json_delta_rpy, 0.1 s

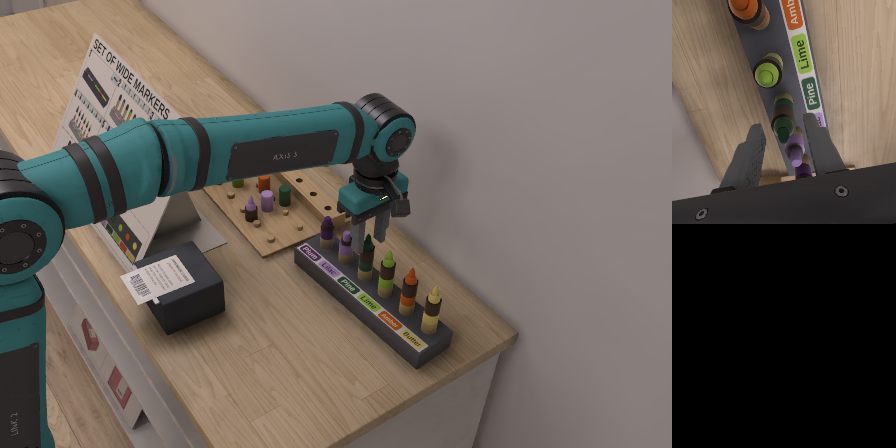R 707 -10 127, 0 0 -100, -100 -2 0, 38. Base. Camera 61 -710 971, 48 59 -65, 80 -60 5

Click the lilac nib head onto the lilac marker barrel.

{"arm": {"position": {"x": -2.7, "y": 4.4, "z": 9.5}, "rotation": {"roll": 0.0, "pitch": 0.0, "yaw": -0.5}}}
